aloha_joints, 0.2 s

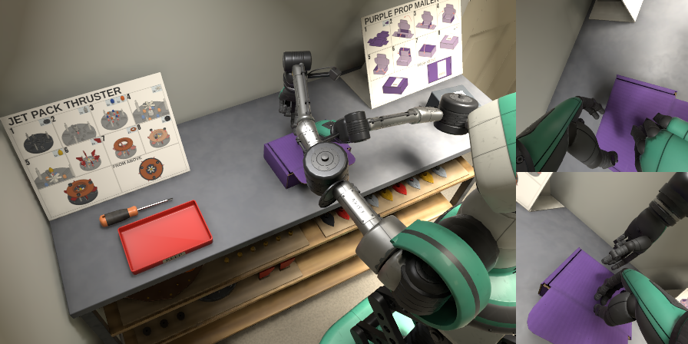R joints 78 17 -73 103 35 -101 81, 508 32 88, 1 0 -100, 99 -15 1, 4, tips 15 37 124, 23 57 126, 6 56 125, -10 40 66, -22 39 60. L joints 97 0 -76 34 79 -93 -9, 602 36 113, -41 37 -84, -62 57 55, 71, tips 15 -4 124, 25 -91 125, 6 -89 125, -10 -41 66, -22 -39 60. Torso joints 240. Base. Camera -30 660 1035, 49 -37 -79, -60 -80 1
[1.686, -0.005, -1.330, 0.594, 1.376, -1.628, -0.155, 0.74, 0.015, -0.004, 0.124, 0.025, -0.091, 0.125, 0.006, -0.089, 0.125, -0.010, -0.041, 0.066, -0.022, -0.039, 0.060, 1.355, 0.294, -1.270, 1.791, 0.611, -1.761, 1.405, 0.04, 0.015, 0.037, 0.124, 0.023, 0.057, 0.126, 0.006, 0.056, 0.125, -0.010, 0.040, 0.066, -0.022, 0.039, 0.060, 0.240, 0.000, 0.000, 0.000]

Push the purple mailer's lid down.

[1.687, -0.009, -1.331, 0.587, 1.376, -1.629, -0.158, 0.73, 0.015, -0.004, 0.124, 0.024, -0.089, 0.125, 0.006, -0.089, 0.125, -0.010, -0.040, 0.065, -0.021, -0.039, 0.060, 1.354, 0.294, -1.271, 1.790, 0.610, -1.760, 1.406, 0.04, 0.015, 0.037, 0.124, 0.023, 0.057, 0.126, 0.006, 0.056, 0.125, -0.010, 0.040, 0.066, -0.021, 0.039, 0.060, 0.240, 0.000, 0.000, 0.000]
